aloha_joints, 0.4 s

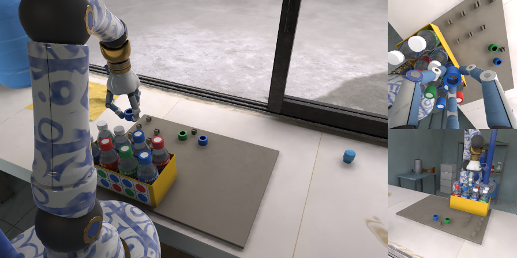R joints -17 16 25 107 -8 59 87, 385 259 217, 1 0 -100, 75 -66 1, 31, tips 0 -23 146, 20 12 146, -21 12 146. Torso joints 589. Base. Camera -18 -388 748, 56 54 -63, 67 -74 -3
[-0.304, 0.271, 0.435, 1.871, -0.141, 1.021, 1.516, 0.22, 0.000, -0.023, 0.146, 0.020, 0.012, 0.146, -0.021, 0.012, 0.146, 0.589, 0.000, 0.000, 0.000]

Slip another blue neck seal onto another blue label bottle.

[-0.339, 0.179, 0.460, 1.947, -0.090, 1.035, 1.594, 0.11, 0.000, -0.016, 0.143, 0.010, 0.006, 0.142, -0.012, 0.007, 0.142, 0.589, 0.000, 0.000, 0.000]
